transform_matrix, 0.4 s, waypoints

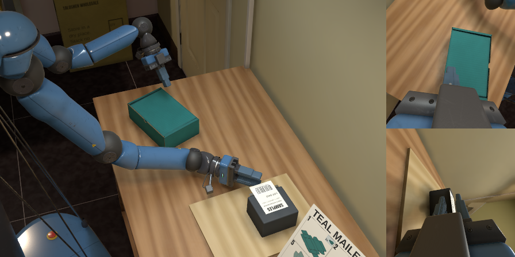R 624 -523 84, 51 -86 -2, 1 -1 100, 26. L 631 0 143, 4 -57 -82, -100 -4 -3, 0. Base. Camera -157 -1283 1331, 42 59 -69, 81 -59 -2
right matrix: 0.858 0.006 0.514 0.624 0.514 -0.014 -0.857 -0.523 0.002 1.000 -0.015 0.084; gripper: 0.026
left matrix: 0.012 -0.999 0.044 0.631 -0.818 -0.035 -0.574 0.000 0.575 -0.029 -0.817 0.143; gripper: 0.000
base: 0.000 0.000 0.000

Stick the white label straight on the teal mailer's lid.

right matrix: 0.857 0.006 0.515 0.618 0.515 -0.014 -0.857 -0.539 0.002 1.000 -0.015 0.083
left matrix: 0.012 -0.999 0.044 0.630 -0.818 -0.035 -0.574 0.000 0.575 -0.029 -0.818 0.143
